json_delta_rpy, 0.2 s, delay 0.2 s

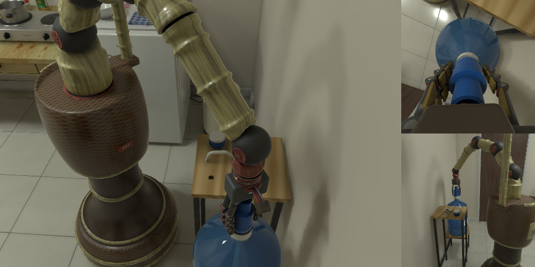R 719 52 103, 0 0 -100, 34 94 0, 66. Base. Camera 1001 -329 853, -55 48 -69, 66 75 -1

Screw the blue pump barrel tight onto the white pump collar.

{"arm": {"position": {"x": 0.2, "y": -0.2, "z": 0.3}, "rotation": {"roll": -0.1, "pitch": 0.0, "yaw": -0.7}, "grip": 0.40}}
